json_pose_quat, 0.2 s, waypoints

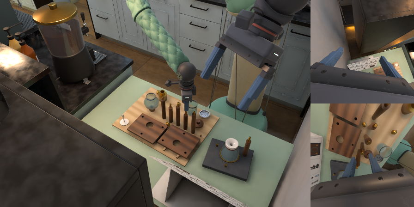R 745 -33 193, 0 0 -100, -79 -61 0, 38. L 1131 295 773, 56 -19 -81, -40 -91 -6, 110. Camera 1534 449 1164, -53 -45 -72, -60 80 -7
{"right": {"position": [0.745, -0.033, 0.193], "rotation": [0.002, -0.896, 0.443, 0.001], "gripper": 0.038}, "left": {"position": [1.131, 0.295, 0.773], "rotation": [0.037, 0.928, -0.205, 0.308], "gripper": 0.110}}

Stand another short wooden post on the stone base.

{"right": {"position": [0.745, -0.034, 0.188], "rotation": [0.002, -0.896, 0.443, 0.000]}, "left": {"rotation": [0.038, 0.928, -0.204, 0.308]}}
